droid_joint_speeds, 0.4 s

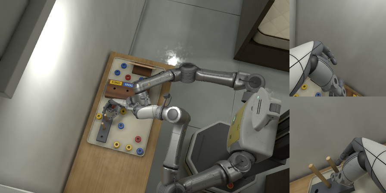R joints 72 15 -40 63 -149 48 -82, 823 169 875, 31 79 -53, 93 -36 1, 11, tips 15 31 134, 16 69 135, 7 47 81, -11 44 72. L joints 93 63 -49 121 57 -92 139, 662 134 1189, 58 -58 -57, -71 -71 0, 27, tips 15 -21 123, 16 -81 124, 7 -47 80, -11 -43 71. Torso joints 507. Camera 484 617 2517, 10 -36 -93, -95 -32 2

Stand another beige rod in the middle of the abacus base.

[0.00, 0.00, 0.00, 0.00, 0.00, 0.00, 0.00, 0.96, 0.003, 0.011, 0.000, 0.004, -0.011, 0.001, 0.000, 0.000, 0.000, 0.000, 0.000, 0.000, 0.00, 0.00, 0.00, 0.00, 0.00, 0.00, 0.00, 0.74, 0.000, 0.000, 0.000, 0.000, 0.000, 0.000, 0.000, 0.000, 0.000, 0.000, 0.000, 0.000, 0.000]
